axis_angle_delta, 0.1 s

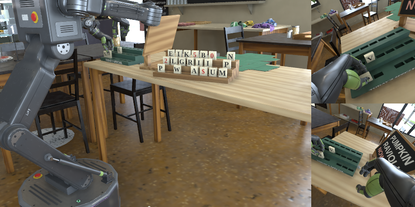R 440 -10 972, 6 33 -94, 99 -16 1, 30, tips 15 24 124, 23 69 125, 6 69 125, -10 40 66, -21 39 59. L 590 258 848, -7 -30 -95, -98 18 2, 7, tips 15 -36 125, 24 -58 125, 7 -58 125, -10 -43 56, -22 -42 51. Base. Camera -736 -1261 1127, 72 62 -32, 64 -77 -4

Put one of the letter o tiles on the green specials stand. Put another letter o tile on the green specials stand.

right position: 0.0 0.0 0.0; gripper: 3.1; thumb: 0.0 0.0 0.0; index: 0.0 0.0 0.0; middle: 0.0 0.1 0.0; ring: 0.0 0.0 0.0; little: 0.0 0.0 0.0
left position: -0.1 0.0 -0.5; rotation: 0.00 -0.99 0.15 0.1; gripper: 0.0; thumb: 0.1 -1.8 -0.7; index: -0.2 0.8 -0.3; middle: -0.1 1.0 -0.5; ring: 0.0 0.0 0.0; little: 0.1 0.0 0.0
base: 0.0 0.0 0.0
